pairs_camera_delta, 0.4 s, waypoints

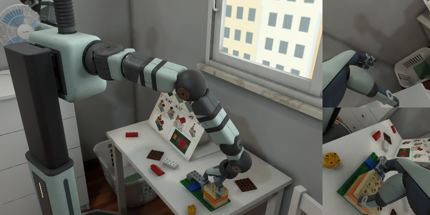R 186 294 1054, 1 90 44, -53 -37 76, 58, tips 12 2 105, 20 73 106, 5 73 105, -8 36 47. L -505 -356 1506, 1 90 43, -67 33 -67, 81, tips 13 10 103, 18 -89 104, 3 -90 105, -11 -90 102. Base. Camera 792, -1 -90 -43

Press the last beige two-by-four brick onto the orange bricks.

R: position x=+0 y=+12 z=+6 rotation rx=-0.1 ry=+0.0 rz=-0.1 grip=-16 thumb thumb_x=+4 thumb_y=+44 thumb_z=-10 index index_x=-2 index_y=-22 index_z=-3 middle middle_x=+0 middle_y=-22 middle_z=-6 ring ring_x=+0 ring_y=+0 ring_z=+0 | L: position x=-1 y=+0 z=+1 | base forward=+0 left=+0 turn_left=+0.0
